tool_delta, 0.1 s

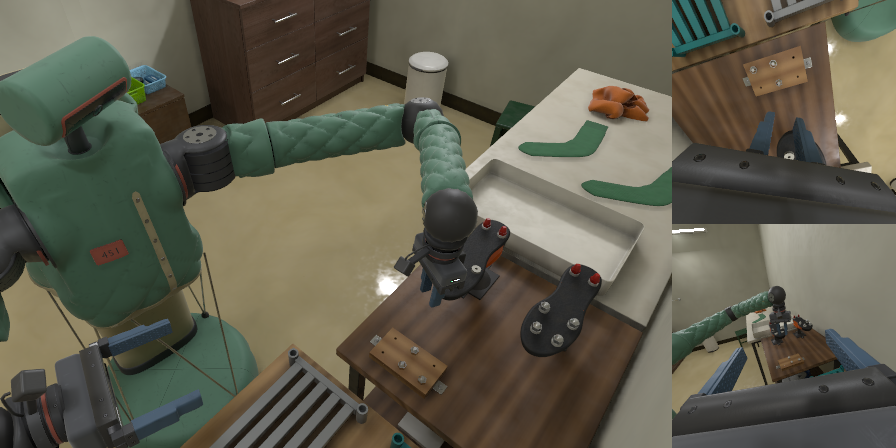R -192 522 294, 85 7 52, 52 -8 -85, 110. L 188 732 562, 0 100 0, -33 0 94, 27. Camera 928, 0 70 72, 100 -1 0

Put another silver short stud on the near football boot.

R501500500500500500500 L518484558501500479500
